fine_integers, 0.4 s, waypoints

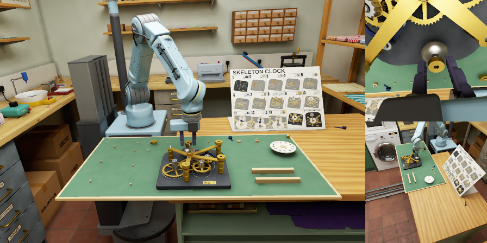R 349 -424 78, 0 0 -100, -100 -10 0, 32. Base. Camera 364 -1211 482, -6 92 -38, 100 4 -5
34913,-42397,7822,23265,-21099,-88,3156,0,0,0

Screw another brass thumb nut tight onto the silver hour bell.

34006,-41125,7861,30444,-7858,16,3155,0,-48,0
